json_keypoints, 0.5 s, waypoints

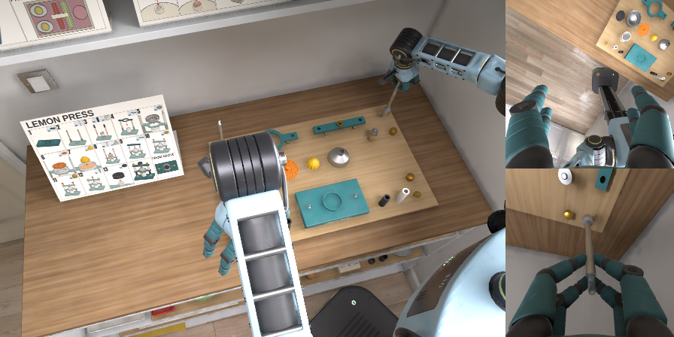R 530 -534 1082, -8 -37 -93, 98 -21 0, 4, tips 19 -10 130, 19 11 132, -19 4 130, -19 -5 130. L 412 260 1467, 0 0 -100, 0 -100 0, 112, tips 19 66 131, 19 -66 131, -19 -66 131, -19 66 131. Base. Camera 270 383 2047, 33 -32 -89, -69 -73 0
{"right": {"points": [538.8, -489.7, 1193.5, 517.9, -531.3, 1082.2, 541.6, -536.5, 1082.3], "thumb": [18.8, -9.8, 129.7], "index": [18.6, 10.7, 131.7], "middle": [-18.6, 4.3, 130.0], "ring": [-18.6, -4.6, 129.8]}, "left": {"points": [412.4, 259.8, 1587.3, 412.2, 194.0, 1467.3, 412.1, 325.7, 1467.4], "thumb": [18.6, 66.1, 131.1], "index": [18.6, -66.1, 131.0], "middle": [-18.6, -66.1, 131.0], "ring": [-18.6, 66.1, 131.0]}, "base": [0.0, 0.0, 0.000]}

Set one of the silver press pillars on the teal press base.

{"right": {"points": [444.9, -299.0, 1244.0, 442.5, -343.8, 1132.2, 462.4, -341.7, 1132.8], "thumb": [18.7, 22.1, 107.8], "index": [18.6, -37.3, 85.7], "middle": [-18.6, -36.9, 88.5], "ring": [-18.6, 36.4, 89.8]}, "left": {"points": [411.9, 260.4, 1587.4, 411.8, 194.5, 1467.4, 411.7, 326.2, 1467.3]}, "base": [0.0, 0.1, 0.000]}
